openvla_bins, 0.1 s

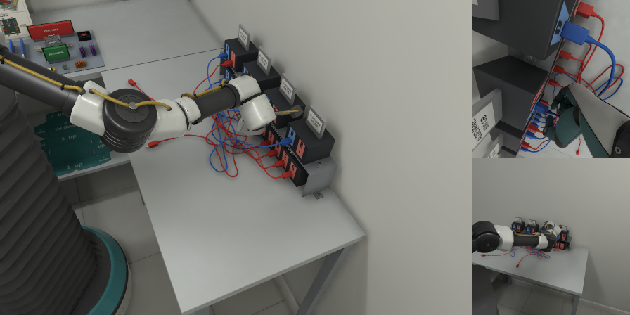R 52 -147 1075, -9 -63 78, 3 78 63, 6, tips 18 32 107, 18 62 108, 7 43 72, -10 40 63, -21 40 57. Base. Camera 825, 6 -66 -75

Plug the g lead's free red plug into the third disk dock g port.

128 128 128 128 128 128 24 128 129 128 128 128 128 128 128 128 128 128 129 128 128 130 128 128 128
